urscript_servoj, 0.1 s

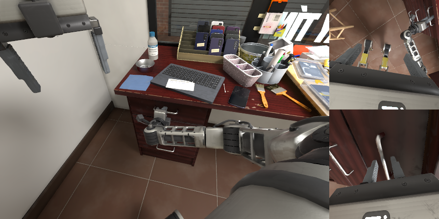R joints 32 29 -63 77 -28 -82 15, 546 -318 62, 66 -67 -34, 24 -24 94, 34. L joints 120 8 -91 81 119 -97 74, 403 -26 441, 0 0 -100, 0 -100 0, 110. Torso joints 273. Camera 110 -44 580, 61 -38 -69, -53 -85 0
servoj([0.5537, 0.5071, -1.0949, 1.3357, -0.4912, -1.4313, 0.2684]) # right
rq_move(176) # right
servoj([2.0885, 0.1384, -1.5942, 1.4085, 2.0710, -1.6976, 1.2978]) # left
rq_move(0) # left
set_torso([0.273])

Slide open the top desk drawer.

servoj([0.5630, 0.5035, -1.0911, 1.3002, -0.4877, -1.3985, 0.2742]) # right
